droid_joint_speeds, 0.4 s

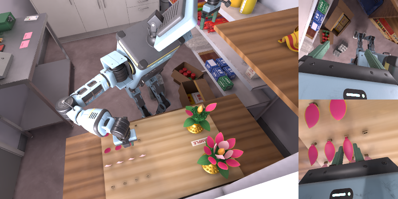R joints 124 88 -92 119 -88 93 -123, 387 -451 55, 0 0 -100, 43 90 0, 30. L joints 64 129 11 123 148 -107 33, 213 362 341, 0 0 -100, 0 -100 0, 110. Torso joints 392. Base. Camera 737 -523 890, -49 34 -81, 65 76 -7

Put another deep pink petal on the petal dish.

[0.21, -0.20, 0.04, -0.05, 0.12, 0.19, 0.16, 0.75, 0.00, -0.01, 0.00, 0.00, -0.01, 0.00, 0.00, 0.00, 0.002, 0.000, 0.000, 0.000]
